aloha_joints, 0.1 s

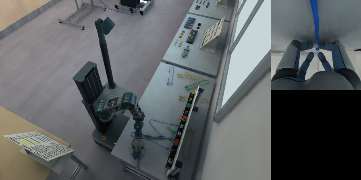R joints 81 -98 44 127 48 2 35, 447 -312 28, 28 -69 -67, 83 -17 52, 28, tips 0 -25 157, 25 0 157, 0 22 155, -22 0 155. Torso joints 582. Base. Camera 589 -611 1385, -27 53 -81, 90 44 -1
[1.418, -1.719, 0.770, 2.215, 0.834, 0.042, 0.611, 0.17, 0.000, -0.025, 0.157, 0.025, 0.000, 0.157, 0.000, 0.022, 0.155, -0.022, 0.000, 0.155, 0.582, 0.000, 0.000, 0.000]

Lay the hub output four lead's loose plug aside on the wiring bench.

[1.417, -1.716, 0.768, 2.213, 0.833, 0.043, 0.608, 0.19, 0.000, -0.026, 0.157, 0.025, 0.000, 0.157, 0.000, 0.025, 0.156, -0.024, 0.000, 0.156, 0.582, 0.000, 0.000, 0.000]
